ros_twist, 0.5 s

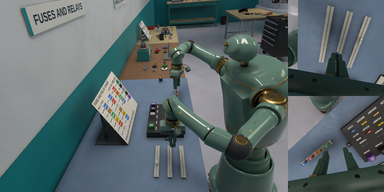R 417 -250 152, 0 0 -100, 58 82 0, 38. L 541 226 91, 1 1 -100, 99 -17 1, 4. Base. Camera 678 962 765, -3 -88 -48, -99 8 -8

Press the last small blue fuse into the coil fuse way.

right_twist: {linear: {x: 0.000, y: 0.000, z: 0.000}, angular: {x: 0.00, y: 0.00, z: 0.00}}
right_gripper: {position: 0.038}
left_twist: {linear: {x: -0.080, y: -0.224, z: 0.002}, angular: {x: -0.01, y: -0.01, z: 0.00}}
left_gripper: {position: 0.000}
cmd_vel: {linear: {x: 0.000, y: 0.000}, angular: {z: 0.000}}
